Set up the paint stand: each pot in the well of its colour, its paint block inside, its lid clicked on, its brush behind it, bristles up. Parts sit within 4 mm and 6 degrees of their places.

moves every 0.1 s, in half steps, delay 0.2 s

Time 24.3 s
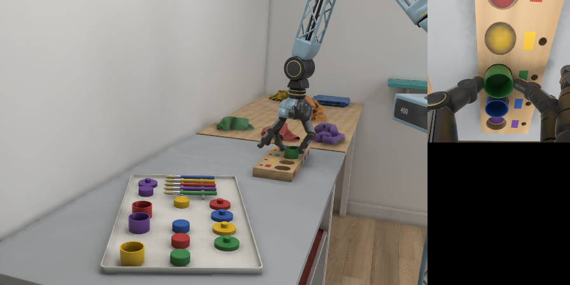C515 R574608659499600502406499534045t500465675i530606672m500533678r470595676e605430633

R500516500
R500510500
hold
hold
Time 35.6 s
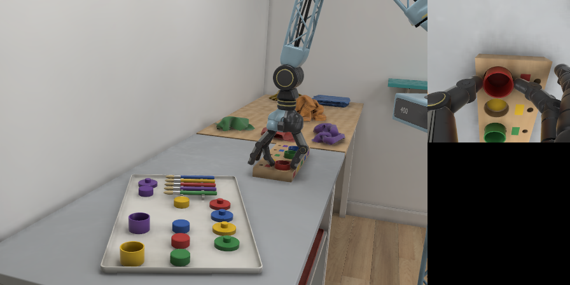C515 R562612627501600500406501534049t500462676i530597675m500535678r470595677e590432613

Rt500497500m500505500
R499496498t500499500
R494486492t500498500i500512493m500506500r500514493
R483476479i500519489m500503500r500519490
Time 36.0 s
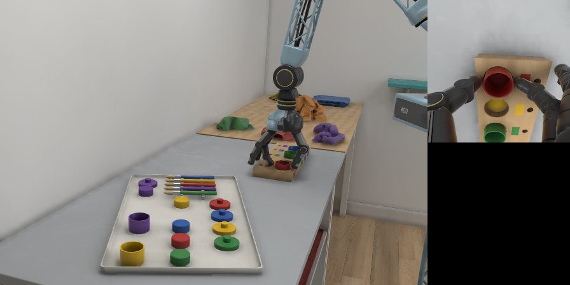C515 R562612627501600500406501534058t500458676i530597675m500539678r470595677e590431613

R460474455t500498500i500520488m500501500r500517490
R437478430i500515489r500512492
R422486412i500509493r500509493
R415494406i500505495r500507494
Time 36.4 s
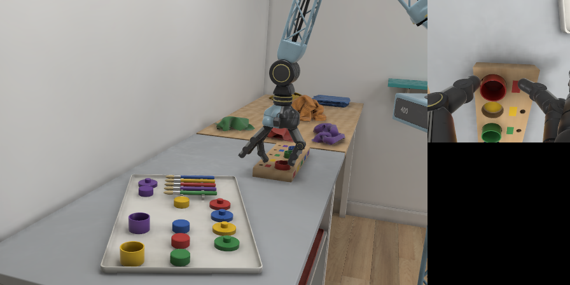C515 R556607620501600500406501534062t500457676i530617664m500543678r470613667e591429608

R413498403i500503497r500505496
R411498403r500505496
R412496401r500505496
R414498401r500504496
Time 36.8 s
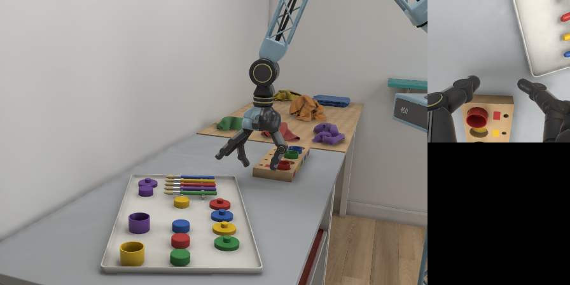C515 R538606601502600500406501534062t500457676i530623658m500542678r470619662e585431591

R413498403e475526446
R413498403r500503497e474530450
R411498403r500503497e475532446
R414498401499498504500e474536442
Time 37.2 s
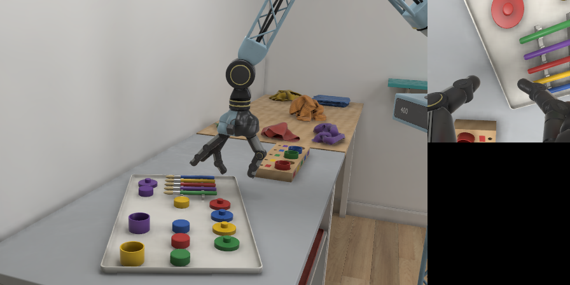C515 R520605580502600500406502534062t500457676i530624657m500542678r470621661e579436577

R413498403e474538442
R413498405r500503497
R413500403
R414498401r500503497
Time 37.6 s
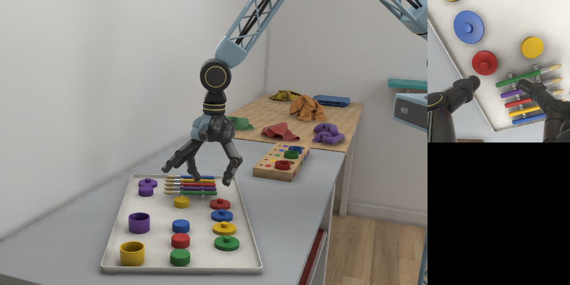C515 R501605559501600500406501533062t500457676i530624657m500542678r470620661e573444565

R413496403r500503497
R413498403r500503497
R413500403r500503497
R415500404r500503497
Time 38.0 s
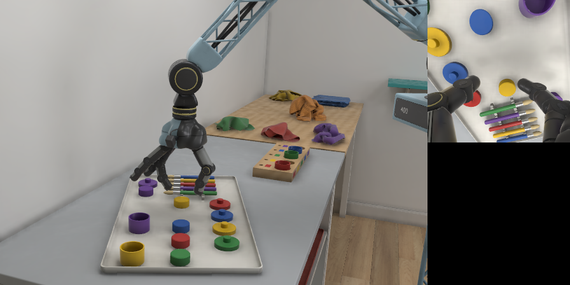C515 R483605539501600500406501533062t500457676i530624657m500542678r470618663e567455553

R423502414
R436506428r500505496
R456508454r500506495
R478508474r500505496
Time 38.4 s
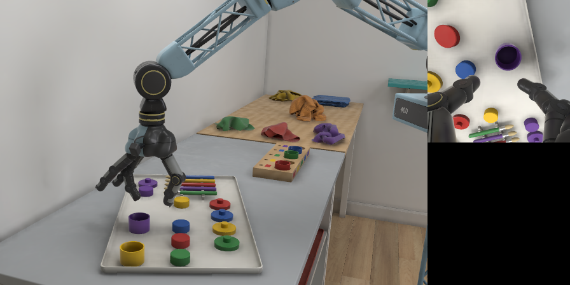C515 R466605520501600501406501533062t500457676i530624657m500542678r470616665e561472543

R492506492r500505496
Rr500505496
R500500502r500505496
hold
